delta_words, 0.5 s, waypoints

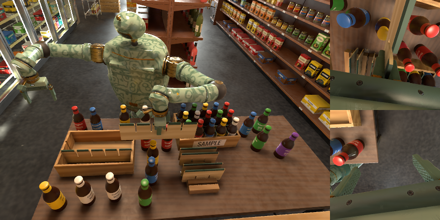R -609 629 745, 1 100 0, -97 1 -26, 110. L 11 636 561, 1 100 0, -8 0 100, 4. Base. Camera 898, 4 66 75, 100 -6 0

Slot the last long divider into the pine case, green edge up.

R right 0 tipaway 0 L left 187 down 36 away 35 tipaway 0 close 4
